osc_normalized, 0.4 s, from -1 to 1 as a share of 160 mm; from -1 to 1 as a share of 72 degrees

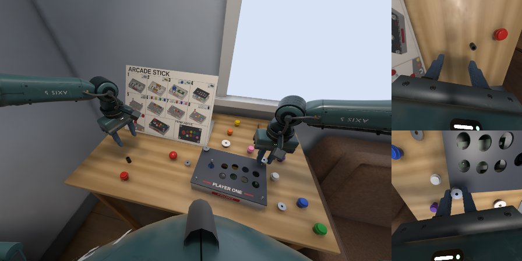R 418 -229 82, 0 -1 -100, 14 99 -1, 23. L 498 281 91, 0 0 -100, -87 50 0, 54. Base. Camera 112 2 510, 72 2 -69, 3 -100 0

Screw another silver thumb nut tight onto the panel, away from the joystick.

[0.004, -0.002, -0.012, 0.000, 0.000, 0.000, 0.79, 0.000, 0.000, 0.000, 0.000, 0.000, 0.000, 0.01, 0.000, 0.000, 0.000]
